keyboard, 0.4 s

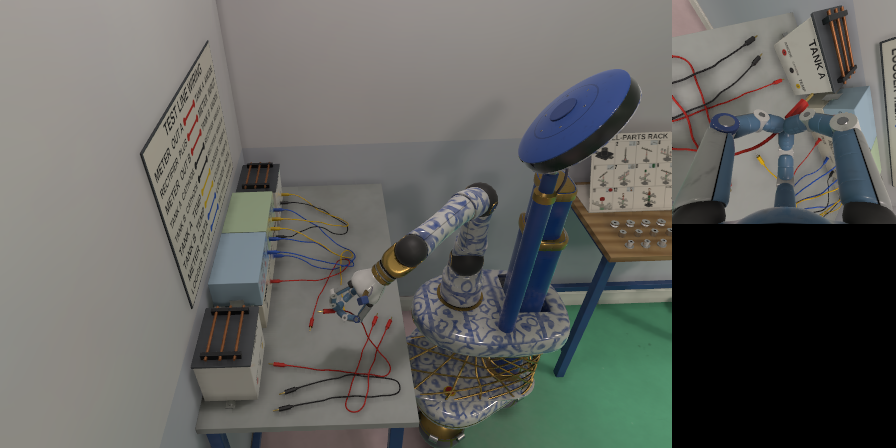R -28 924 800, -71 69 -11, -47 -36 81, 0, tips 0 -7 133, 7 4 130, -6 6 134. Base. Camera 1134, -2 63 78, 100 3 0

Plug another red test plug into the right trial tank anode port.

> d60 r77 s11 k1 q8 j7
